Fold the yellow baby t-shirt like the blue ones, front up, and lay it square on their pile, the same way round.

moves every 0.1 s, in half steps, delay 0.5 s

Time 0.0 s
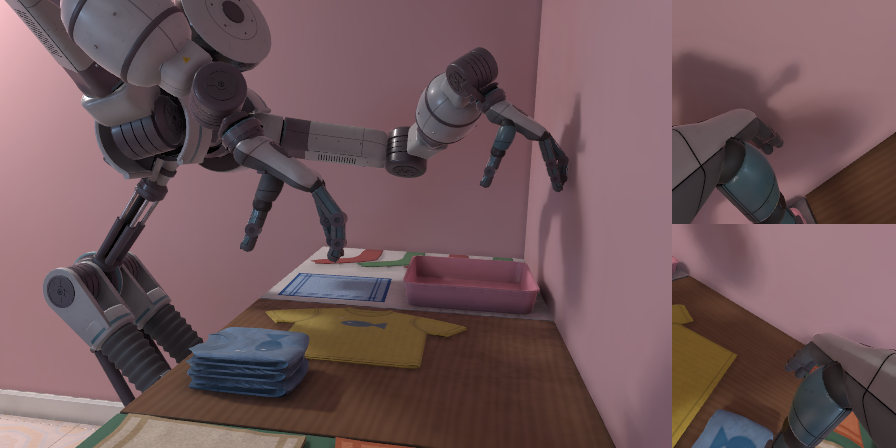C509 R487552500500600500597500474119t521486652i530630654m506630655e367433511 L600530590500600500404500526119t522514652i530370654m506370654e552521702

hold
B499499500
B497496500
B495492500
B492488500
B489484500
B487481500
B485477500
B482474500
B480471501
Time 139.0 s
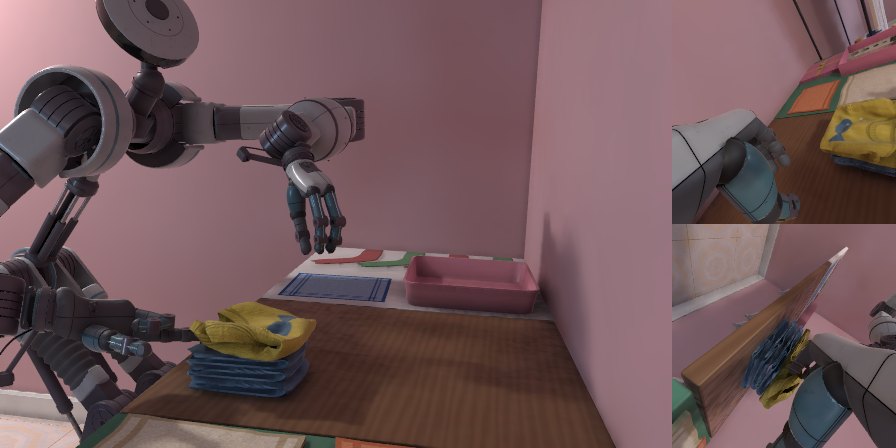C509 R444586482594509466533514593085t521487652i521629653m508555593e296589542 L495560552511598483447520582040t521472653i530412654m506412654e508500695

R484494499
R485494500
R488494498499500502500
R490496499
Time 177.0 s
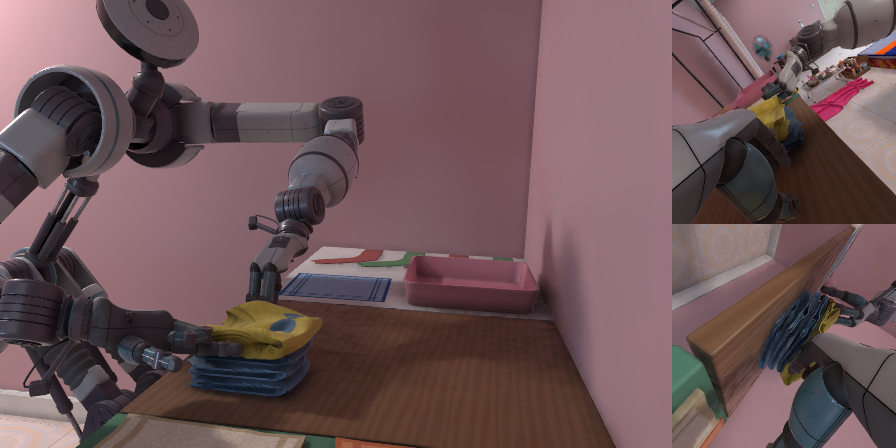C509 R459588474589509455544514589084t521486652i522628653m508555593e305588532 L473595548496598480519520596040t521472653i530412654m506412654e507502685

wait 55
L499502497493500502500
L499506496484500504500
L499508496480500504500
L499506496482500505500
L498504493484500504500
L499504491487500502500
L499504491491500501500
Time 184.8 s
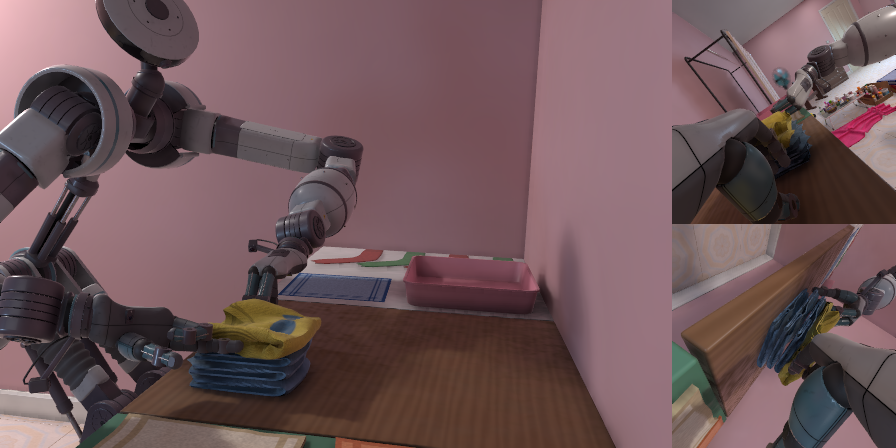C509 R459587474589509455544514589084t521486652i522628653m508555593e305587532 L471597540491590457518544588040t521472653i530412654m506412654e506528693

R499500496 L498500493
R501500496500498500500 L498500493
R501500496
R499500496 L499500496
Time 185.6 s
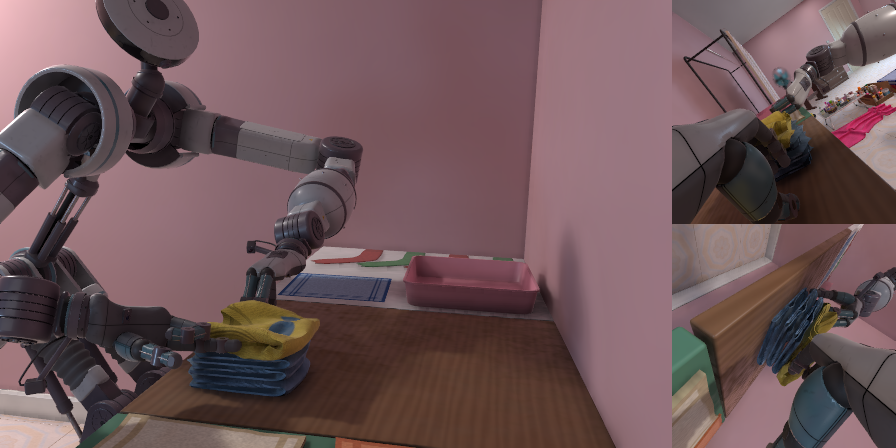C509 R459586472590509457541514590084t521486652i522628653m508555593e307587530 L471597538491590457518544588040t521472653i530412654m506412654e506528690

R500504500
R500506500
R500506500 Lm500499500
hold
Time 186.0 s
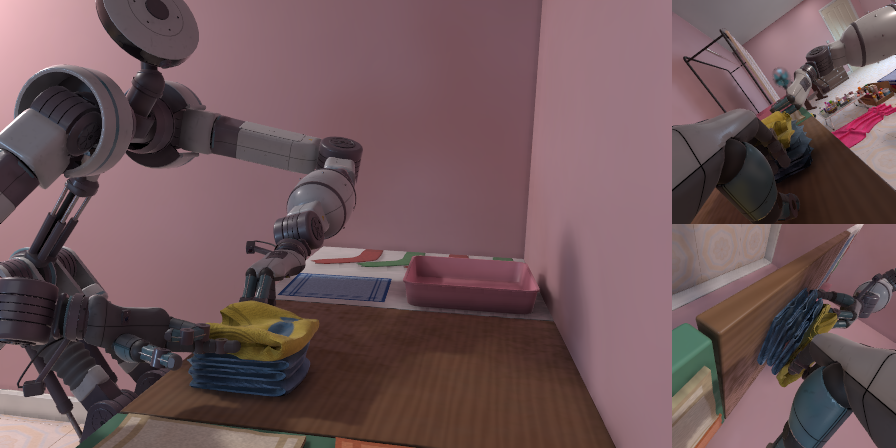C509 R459586471590509458540514590084t521486652i522628653m508555593e307587530 L470597537491590457518544588040t521472653i530412654m506412654e506528689

R500502500
Ri500502499
Lm500499499
Ri500503499
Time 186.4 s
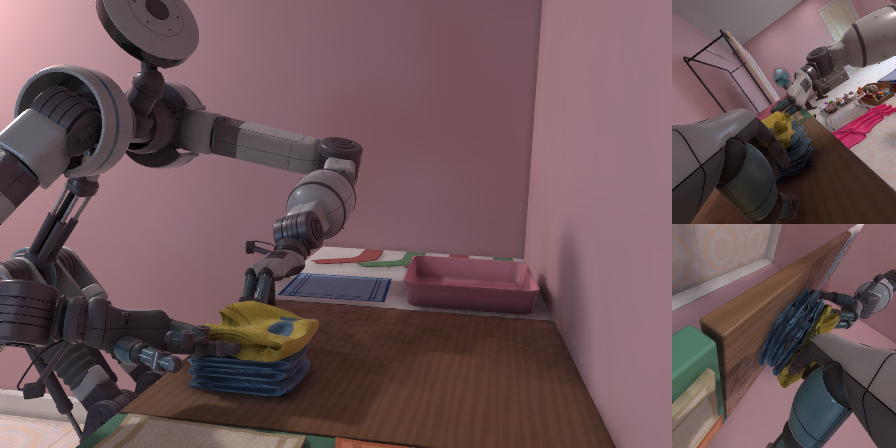C509 R459587471590509458540514590084t521486652i522628653m508555593e308588531 L470597536491590457518544588040t521472653i530412654m506412655e506528689

Ri500504499
Ri500503499
hold
hold
Ri500501499
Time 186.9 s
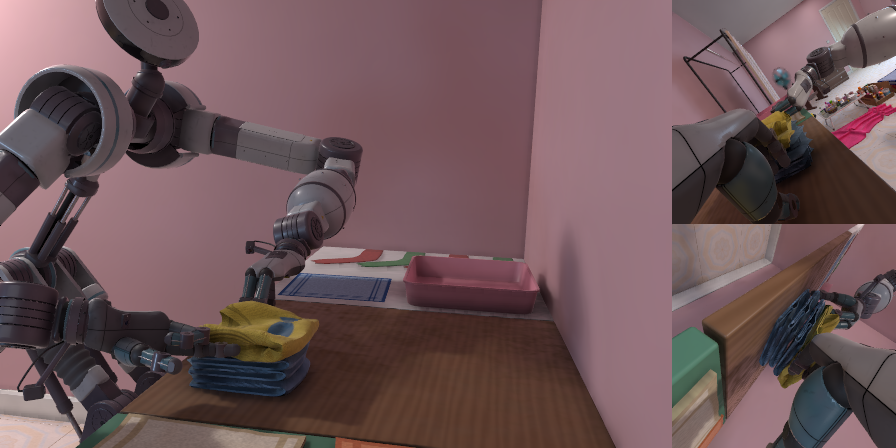C509 R459588471590509458540514590083t521486652i522626654m508555593e308588531 L470597536491590457518544588040t521472653i530412654m506412654e506528689

Lm500499501
hold
hold
Ri501502500
hold
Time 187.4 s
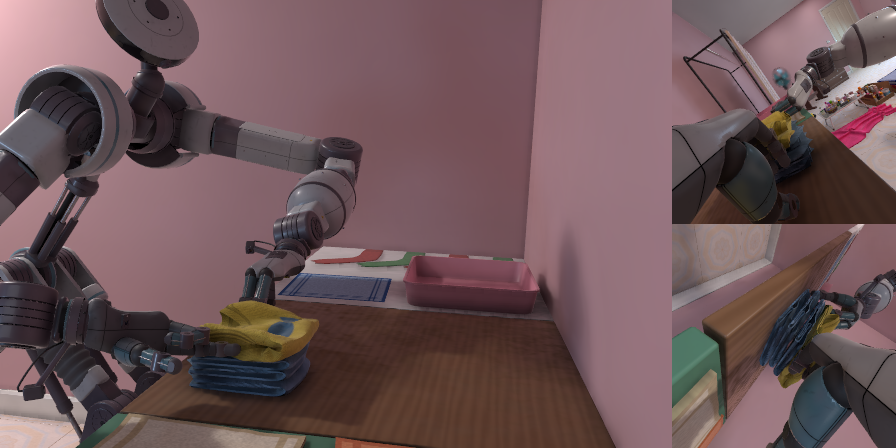C509 R459588471590509458540514590085t521486652i521629653m508555593e308588531 L470597536491590457518544588040t521472653i530412654m506412654e506528689

hold
hold
Ri501501499
hold
Ri501501499 Lm499500500
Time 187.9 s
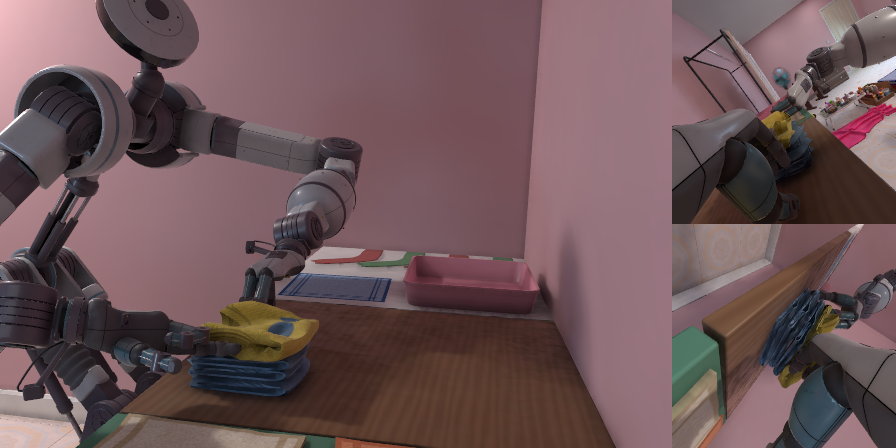C509 R459588471590509458540514590085t521486652i521630652m508555593e308588531 L470597537491590457518544588040t521472653i530412654m506412655e506528689

Ri501499500
Ri501498501
Ri501496501
Ri501495502 Lm501500500
Ri501494502
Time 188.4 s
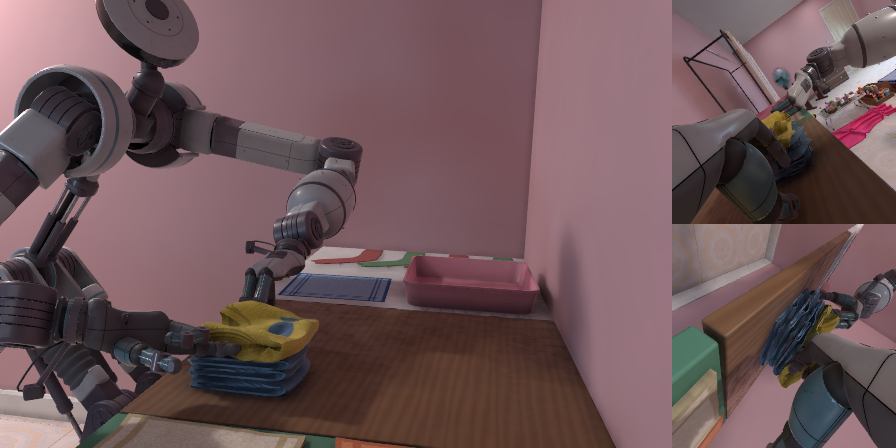C509 R459588471590509458540513590084t521487652i522629652m508555593e308588531 L470597537491590457518544588040t521472653i530412654m505412655e506528689

Ri501494502
Ri500495501
Ri499505499
Ri499509498 Lm500499500
Ri499509498
hold
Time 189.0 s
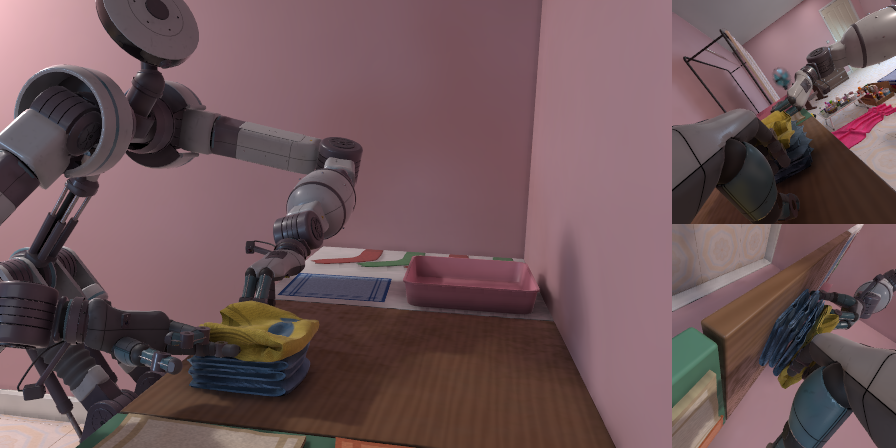C509 R459588471590509458540514590081t521487652i523622655m508555593e308588531 L470597536491590457518544588040t521472653i530412654m506412655e506528689

Ri500502499
Lm499500500
Lm500501500
hold
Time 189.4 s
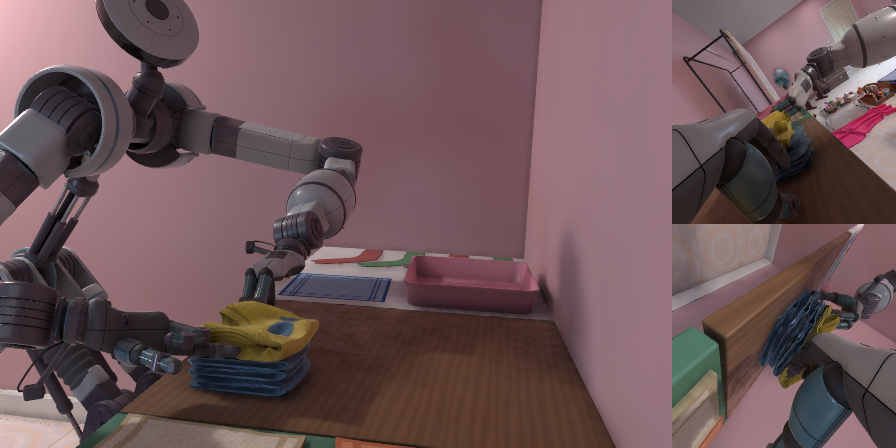C509 R459588471590509458540514590084t521486651i522626654m508555593e308588531 L470597536491590457518544588040t521472653i530412654m506412655e506528689

hold
Lm500499500
Lm500499500
hold
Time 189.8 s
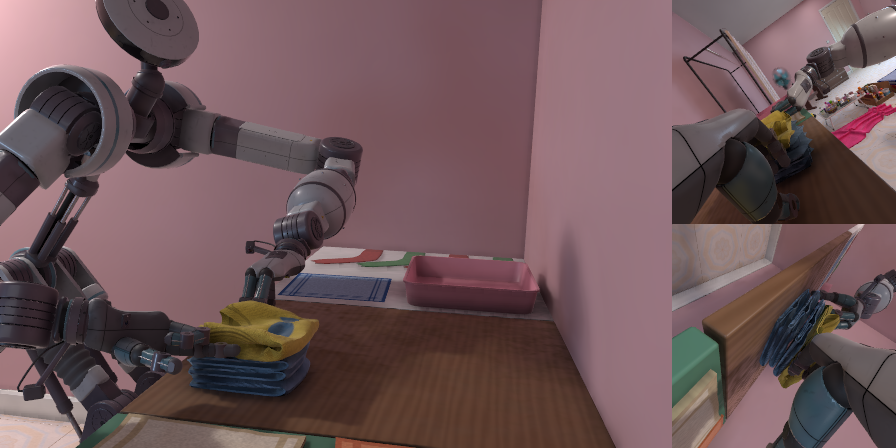C509 R459588471590509458540514590082t521487652i522625654m508555593e308588531 L470597536491590457518544588040t521472653i530412654m506412654e506528689

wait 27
R501500498
R499500496
R500500492500498500500
R500502487500496500500e505494489
R501502484500496500500
R502502482500496500500
R502500480500496500500
R504500480500496500500
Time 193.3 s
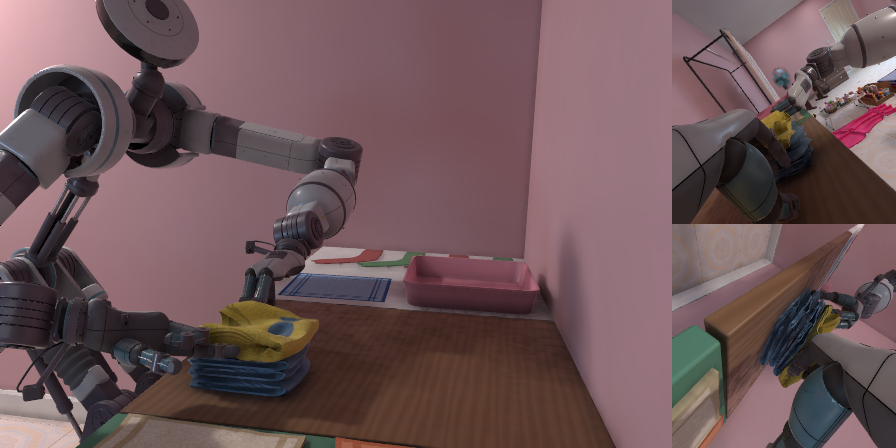C509 R459588470591508459540514591082t521486652i522625654m508555593e308588530 L470597536491590457518544588040t521472653i530412654m506412654e506528689

R506498481500496500500
R505498483500494500500
R507498483
R507498485500496500500
